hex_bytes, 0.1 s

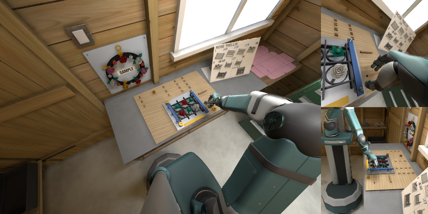R 361 684 378, -2 100 1, 36 0 93, 43, tips 15 18 124, 24 75 125, 7 76 125. Base. Head 63 63. Camera 1585, 0 89 46, 100 0 0

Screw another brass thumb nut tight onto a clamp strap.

70D84A8267FF7E78468DC800800800800800800800800800800800800800800
